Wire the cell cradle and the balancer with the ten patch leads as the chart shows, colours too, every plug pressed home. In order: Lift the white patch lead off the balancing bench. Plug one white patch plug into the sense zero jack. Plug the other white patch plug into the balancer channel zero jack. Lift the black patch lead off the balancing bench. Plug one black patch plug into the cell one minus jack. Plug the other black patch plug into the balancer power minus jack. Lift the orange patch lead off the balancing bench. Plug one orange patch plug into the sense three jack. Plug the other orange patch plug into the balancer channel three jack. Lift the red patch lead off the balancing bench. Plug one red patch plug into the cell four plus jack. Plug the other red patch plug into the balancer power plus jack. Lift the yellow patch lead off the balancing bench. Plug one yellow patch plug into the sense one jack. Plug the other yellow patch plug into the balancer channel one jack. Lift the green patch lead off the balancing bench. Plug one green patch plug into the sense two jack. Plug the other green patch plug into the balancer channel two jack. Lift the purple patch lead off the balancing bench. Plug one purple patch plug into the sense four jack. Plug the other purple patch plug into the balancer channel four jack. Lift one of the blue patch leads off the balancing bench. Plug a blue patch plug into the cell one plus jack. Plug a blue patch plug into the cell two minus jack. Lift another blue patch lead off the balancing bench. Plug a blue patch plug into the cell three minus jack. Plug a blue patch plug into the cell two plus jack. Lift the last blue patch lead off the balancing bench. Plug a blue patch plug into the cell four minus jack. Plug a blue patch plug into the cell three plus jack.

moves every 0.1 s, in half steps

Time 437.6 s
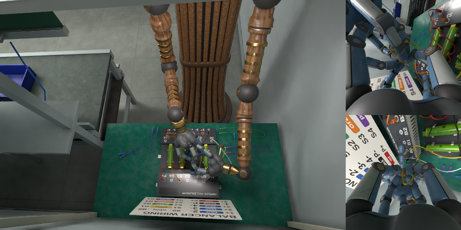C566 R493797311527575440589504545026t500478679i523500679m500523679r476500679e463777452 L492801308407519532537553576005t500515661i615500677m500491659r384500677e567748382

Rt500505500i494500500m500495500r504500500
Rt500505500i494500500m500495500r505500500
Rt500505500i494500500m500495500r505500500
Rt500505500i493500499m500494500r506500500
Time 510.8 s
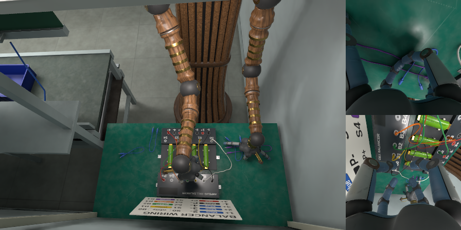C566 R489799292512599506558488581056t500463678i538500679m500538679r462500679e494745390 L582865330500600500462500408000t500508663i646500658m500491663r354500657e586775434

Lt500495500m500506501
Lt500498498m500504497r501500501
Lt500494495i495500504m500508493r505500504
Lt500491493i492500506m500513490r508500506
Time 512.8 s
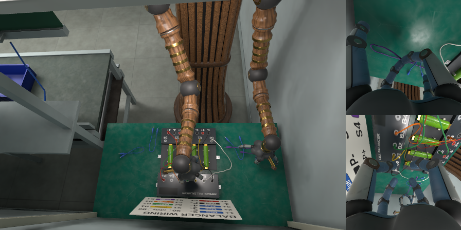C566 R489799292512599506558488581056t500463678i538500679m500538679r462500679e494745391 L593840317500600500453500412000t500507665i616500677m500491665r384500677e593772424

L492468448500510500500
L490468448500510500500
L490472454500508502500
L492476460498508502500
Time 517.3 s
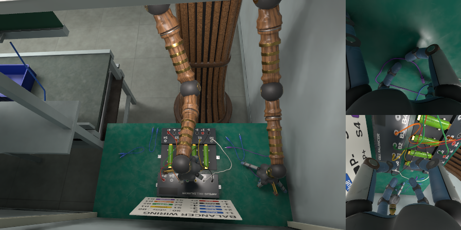C566 R489799292512599506558488581056t500463678i538500679m500538679r462500679e494745391 L602864288500600500439500421021t500520663i644500659m500479662r354500657e598749384

L498476504
L498474504i503500497
L496474506i503500497e510496500
L492472508i503500497e510502504
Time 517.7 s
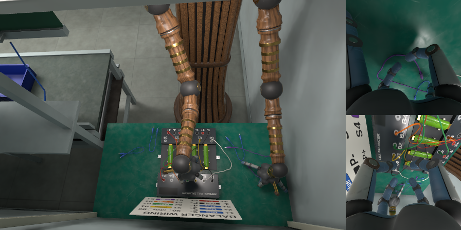C566 R489799292512599506558488581056t500463678i538500679m500538679r462500679e494745391 L602859288500600499439500421021t500520663i642500661m500479662r354500657e599752387

L487470513i503500497
L477464519i503500497
L469460525i503500497
L463468532
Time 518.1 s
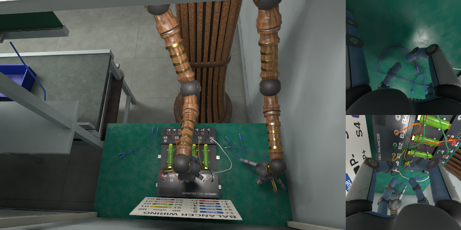C566 R489799292512599506558488581056t500463678i538500679m500538679r462500679e494745391 L597851291500600499439499421021t500520663i640500663m500479662r354500657e599757395

L454478538i503500497
L440490545i503500497
L438498547
L448500540
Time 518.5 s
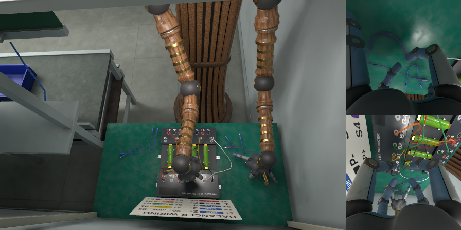C566 R489799292512599506558488581056t500463678i538500679m500538679r462500679e494745391 L586848300500600499439499421021t500520663i637500665m500479662r354500657e595764405

L463498530
L483498515i506500495
hold
hold
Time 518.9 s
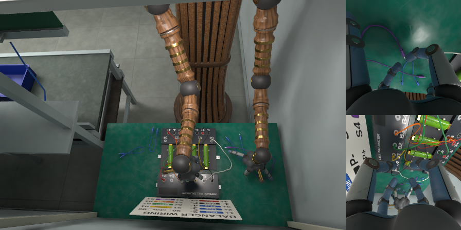C566 R489799292512599506558488581056t500463678i538500679m500538679r462500679e494745391 L581848304500600499439500421021t500520663i638500664m500479662r354500657e593766408

Li505500496
L496496504500504500500i505500496
L494490510500512500500i505500496
L493484518500518500500i504500496
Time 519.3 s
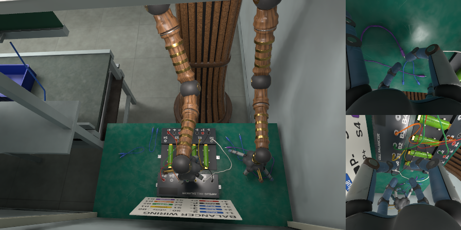C566 R489799292512599506558488581056t500463678i538500679m500538679r462500679e494745391 L581848305500600500436500423021t500520663i643500660m500479662r354500657e593766409

L493478524500526500500i503500497
L491474528500532500500
L489474531500534500500
L489484529500534500500
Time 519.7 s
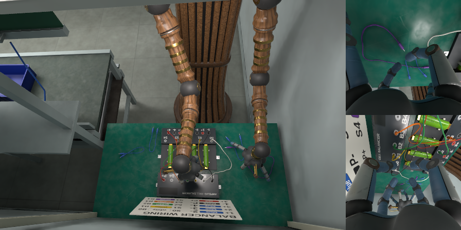C566 R489799292512599506558488581056t500463678i538500679m500538679r462500679e494745391 L579842310500600499420499440021t500520663i646500658m500479662r354500657e593769415

L491510524502530500500
L493534518502522500500
L496546510
L498542504e506496490
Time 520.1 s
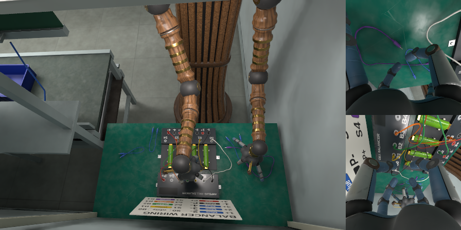C566 R489799292512599506558488581056t500463678i538500679m500538679r462500679e494745391 L578849314500600500411500455021t500520663i646500658m500479662r354500657e592770418

L498520502e508494490
hold
hold
L498498504
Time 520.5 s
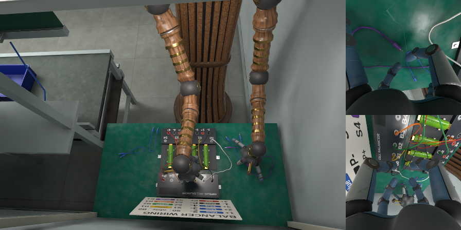C566 R489799292512599506558488581056t500463678i538500679m500538679r462500679e494745391 L578851314500600500411500454021t500520663i646500658m500479662r354500657e593770418

L500506498
L505524488
L509536482500502498500
L511538481
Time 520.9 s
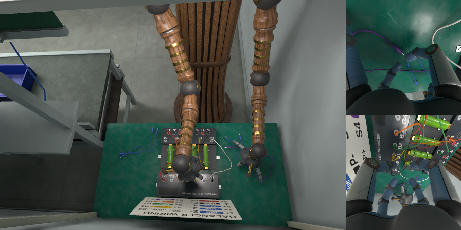C566 R489799292512599506558488581056t500463678i538500679m500538679r462500679e494745391 L579857311500600500411500455021t500520663i646500658m500479662r354500657e593768414

L509534486
L504524492
L500518500
L500516502
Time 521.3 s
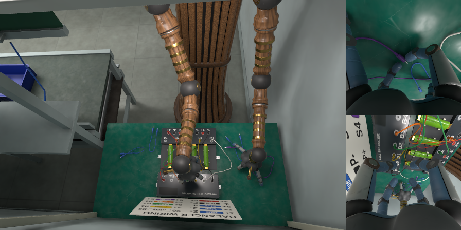C566 R489799292512599506558488581056t500463678i538500679m500538679r462500679e494745391 L581864309501600500411501455021t500520663i646500658m500479662r354500657e594766410

L498512502
L498504502
hold
Lt500501501m500500501
hold
Lt500497501m500504501
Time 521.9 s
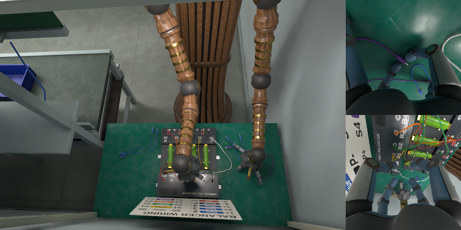C566 R489799292512599506558488581056t500463678i538500679m500538679r462500679e494745391 L581865309500600500411500455021t500520662i646500658m500480662r354500657e593766409

Lt500496501
Lt500495500m500505500
Lt500495500m500505500
Lt500495500m500505500
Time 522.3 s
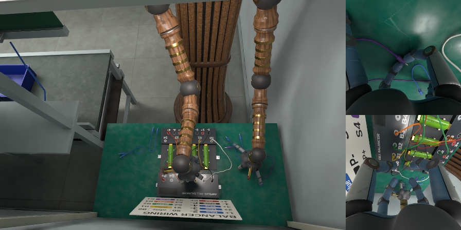C566 R489799292512599506558488581056t500463678i538500679m500538679r462500679e494745391 L581865309500600500411500455010t500514662i646500658m500485663r354500657e593766409

Lt500496500m500505500
Lt500499499m500502498r501500501
Lt500495495i495500504m500509493r505500505
Lt500491491i492500506m500516487r507500506
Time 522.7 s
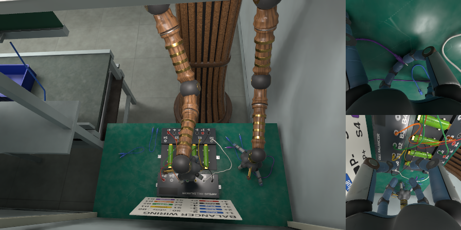C566 R489799292512599506558488581056t500463678i538500679m500538679r462500679e494745391 L581865309500600500411500455006t500512662i643500659m500486662r356500659e593766409

Lt500489491i492500506m500518486r508500506
L498498504t500489492i492500506r508500506
L498490504i492500506r508500506
L500484502i492500506r508500506
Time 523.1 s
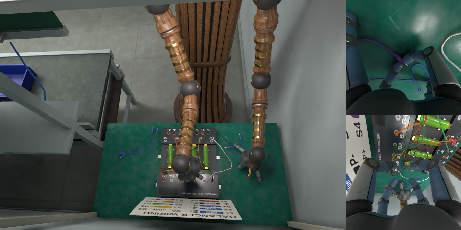C566 R489799292512599506558488581056t500463678i538500679m500538679r462500679e494745391 L581864309500600500411500455005t500511661i635500666m500487661r363500665e593766410

L500484502500500500500i492500505r508500506
L498480502i492500505r508500505
L498476502i492500505r508500505
L498470502i492500505r508500505
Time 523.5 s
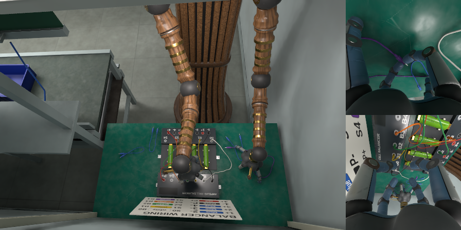C566 R489799292512599506558488581056t500463678i538500679m500538679r462500679e494745391 L581860309500600500411500455005t500511661i625500672m500487661r372500671e593767411

L498462502i491500504r508500505
L498464502i492500504r509500505
L498480502
hold
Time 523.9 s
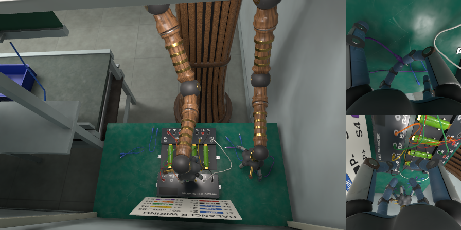C566 R489799292512599506558488581056t500463678i538500679m500538679r462500679e494745391 L581854309500600500411500455005t500511661i617500676m500487661r382500676e593768412

hold
hold
hold
L500496502500502500500
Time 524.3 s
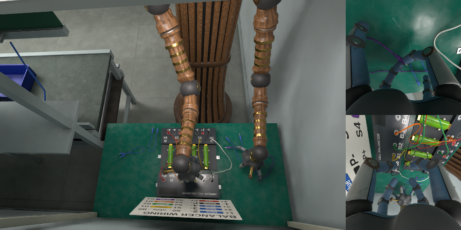C566 R489799292512599506558488581056t500463678i538500679m500538679r462500679e494745391 L581854309500600500411500455005t500511661i616500677m500487661r382500676e594767412

L500484504496508502500
R500498506t500498500i502500500m500502500r498500500 L500470504494516502500
R503500516498506498500 L500458504490524504500
R507504530496514494500 L502450506488530507500
